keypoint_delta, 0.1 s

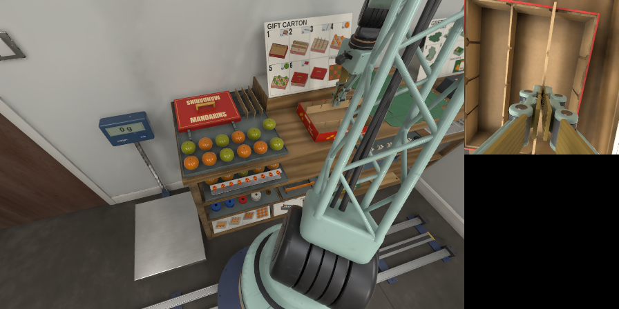R 463 544 723, 5 100 1, -19 0 98, 2. Camera 640, 0 79 61, 100 0 0

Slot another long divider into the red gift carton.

R503511501495500504497500496
